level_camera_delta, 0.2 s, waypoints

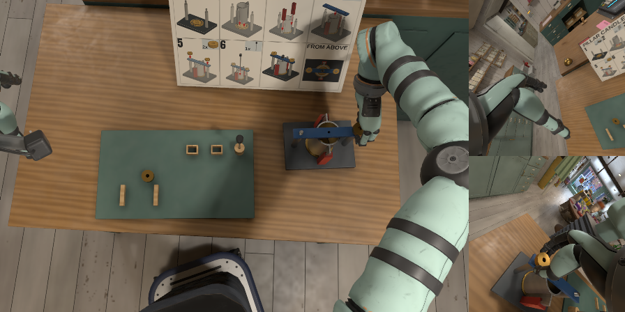R 271 826 249, 0 100 0, -1 0 -100, 25, tips 13 19 104, 20 56 105, 6 58 106. L -270 479 162, 0 100 0, 33 0 -95, 81, tips 13 10 103, 18 -89 104, 3 -90 105. Base. Camera 1829, 0 98 22, 100 0 0

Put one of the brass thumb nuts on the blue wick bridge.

R500501501500551500485t500506500i499496499m499495498 L499500500500500500500 B501500500
